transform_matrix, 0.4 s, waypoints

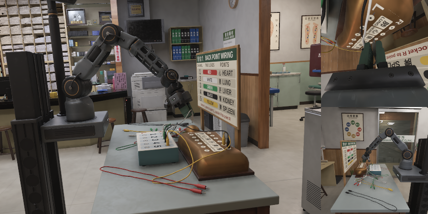R 574 -211 168, 37 -36 -86, 70 71 0, 11. Base. Camera 323 -1284 390, 11 98 -16, 99 -12 -6
matrix: -0.609 0.704 0.366 0.574 0.606 0.711 -0.357 -0.211 -0.511 0.004 -0.860 0.168; gripper: 0.011
base: 0.000 0.000 0.000

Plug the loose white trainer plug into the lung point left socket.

matrix: -0.693 0.576 0.433 0.568 0.488 0.817 -0.306 -0.214 -0.530 -0.001 -0.848 0.133; gripper: 0.000
